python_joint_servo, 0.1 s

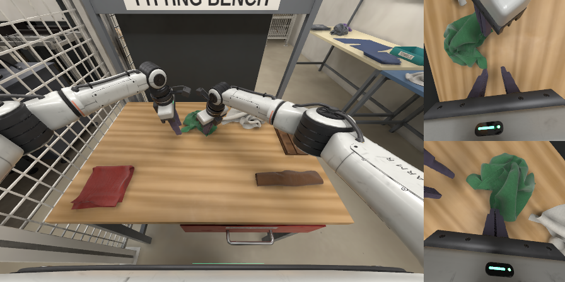R joints 78 0 -89 45 79 -62 7, 646 28 880, 27 21 -94, 63 -78 0, 2. L joints 82 27 -85 72 79 -79 -38, 609 149 937, 18 -8 -98, -98 -14 -17, 39. Torso joints 406. Base. Head 0 49. Camera 148 0 1373, 66 0 -75, 0 -100 0
right.servo_j([1.365, 0.008, -1.557, 0.785, 1.373, -1.086, 0.115])
right.gripper.move(0.002)
left.servo_j([1.438, 0.474, -1.477, 1.250, 1.377, -1.374, -0.664])
left.gripper.move(0.039)
torso.move(0.406)
base.move(0.000, 0.000, 0.000)
head.move(-0.001, 0.850)

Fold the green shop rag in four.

right.servo_j([1.383, 0.042, -1.551, 0.856, 1.370, -1.112, 0.150])
head.move(-0.001, 0.849)
